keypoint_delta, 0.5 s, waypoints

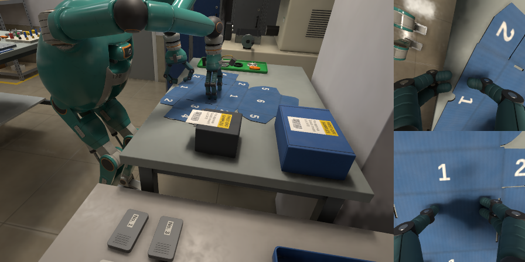R 88 376 884, 12 99 -8, -37 -3 -93, 76, tips 0 -47 146, 12 46 147, -12 46 147. L -59 394 1015, 18 98 0, 98 -18 1, 24, tips 0 21 129, 12 -20 130, -12 -20 130. Base. Camera 1246, 2 54 84, 100 -3 0

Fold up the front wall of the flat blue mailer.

R499519498496502495501501503t500501500i500500500m500498502 L516500495504500497495501497t500500500i500499501m500499500
